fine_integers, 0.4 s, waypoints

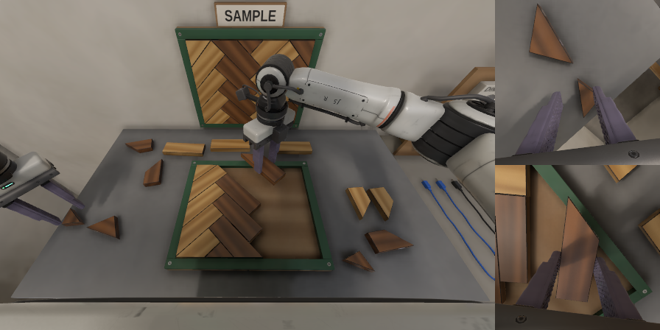R 483 -53 83, -1 0 -100, 66 -75 0, 48. L 338 471 62, 0 -1 -100, -79 61 0, 45. Base. Head 0 52. Camera 146 0 500, 62 0 -78, 0 -100 0
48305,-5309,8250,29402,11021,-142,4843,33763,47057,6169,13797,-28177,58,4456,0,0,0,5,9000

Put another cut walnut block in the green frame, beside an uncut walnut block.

47232,1564,7114,29029,11975,-70,3878,33434,49634,5597,13867,-28227,-34,4456,-8,4,2,-9,8991
